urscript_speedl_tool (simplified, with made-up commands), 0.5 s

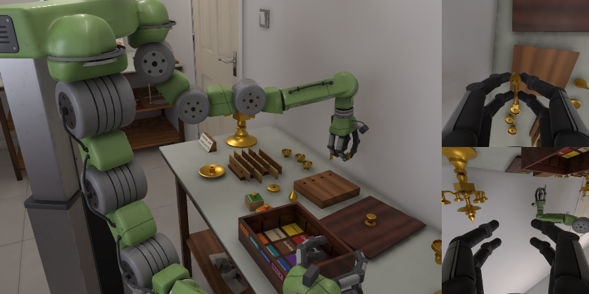R 209 491 561, 62 0 78, -78 0 62, 54, tips 18 -35 146, 18 35 147, -18 35 147, -18 -34 147. L 408 578 1174, 12 99 8, -83 14 -54, 12, tips 19 14 146, 18 -14 146, -18 -8 146, -18 11 146. Base. Camera 1495, -1 42 91, 100 2 0

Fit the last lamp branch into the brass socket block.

right: speedl(in_tool([0.000, 0.000, 0.000, 0.00, 0.00, 0.00]), a=5)
right: rq_move(146)
right: set_thumb([0.000, 0.000, 0.000])
right: set_index([0.000, 0.000, 0.000])
right: set_middle([0.000, 0.000, 0.000])
right: set_ring([0.000, 0.000, 0.000])
left: speedl(in_tool([0.015, -0.006, -0.201, 0.00, -0.12, -0.77]), a=5)
left: rq_move(255)
left: set_thumb([0.000, 0.000, 0.000])
left: set_index([0.000, 0.000, 0.000])
left: set_middle([0.000, 0.000, 0.000])
left: set_ring([0.000, 0.000, 0.000])
set_base([0.000, 0.000, 0.000])
